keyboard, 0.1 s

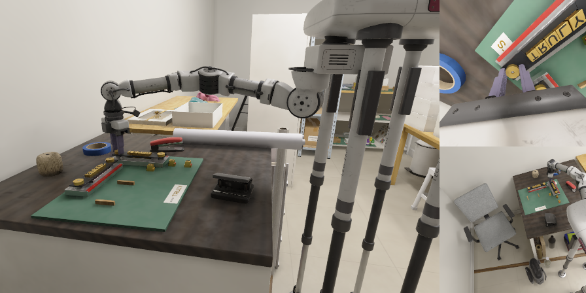R -387 347 943, -1 100 0, 78 1 -62, 27. Base. Camera 404, 0 33 94, 100 -1 0

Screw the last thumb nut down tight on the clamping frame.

> z15
